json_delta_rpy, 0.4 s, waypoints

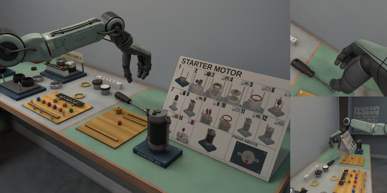R 598 428 141, 0 0 -100, 63 78 0, 42, tips 20 26 148, 31 86 150, 8 87 149, -14 48 80. Base. Camera 764 -689 580, -10 90 -42, 99 11 -1

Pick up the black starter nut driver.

{"arm": {"position": {"x": -75.5, "y": 69.6, "z": -71.9}, "rotation": {"roll": 0.1, "pitch": 0.3, "yaw": -4.1}, "thumb": {"thumb_x": 0.1, "thumb_y": -0.4, "thumb_z": 0.1}, "index": {"index_x": 0.0, "index_y": 0.1, "index_z": 0.0}, "middle": {"middle_x": 0.0, "middle_y": 0.2, "middle_z": 0.1}, "ring": {"ring_x": 0.0, "ring_y": 0.0, "ring_z": 0.1}}, "base": {"forward": 0.1, "left": 0.0, "turn_left": 0.0}}
